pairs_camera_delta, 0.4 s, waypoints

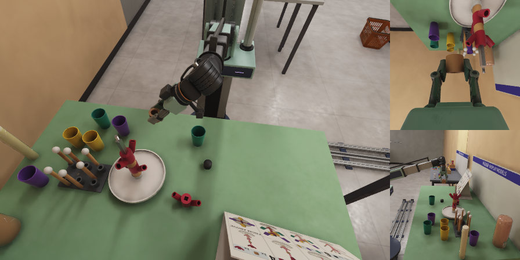R -133 -52 639, -71 37 60, -7 82 -58, 36. Base. Camera 815, 2 -58 -82

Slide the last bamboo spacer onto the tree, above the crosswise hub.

position x=-97 y=+36 z=-98 rotation rx=+0.0 ry=-1.3 rz=-1.3 grip=-36 | base forward=+0 left=+0 turn_left=+0.0
